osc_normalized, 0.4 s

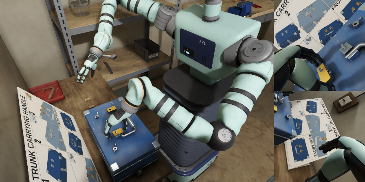R 543 -263 187, 42 -2 -91, 75 57 33, 81, tips 13 -10 103, 18 86 105, 3 89 105. L 560 50 129, 1 2 -100, -100 5 -1, 52, tips 13 -7 105, 20 -72 106, 5 -72 106. Base. Camera 729 442 690, -42 -63 -65, -82 57 -2

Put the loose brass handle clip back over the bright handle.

[-0.001, 0.002, -0.001, 0.000, 0.000, 0.000, -1.00, 0.000, 0.000, 0.000, 0.000, 0.000, 0.000, 0.000, 0.000, 0.000, -0.063, -0.189, 0.175, -0.010, 0.003, -0.008, -0.31, 0.000, 0.000, 0.000, 0.000, 0.000, 0.000, 0.000, 0.000, 0.000, 0.000, 0.000, 0.000]
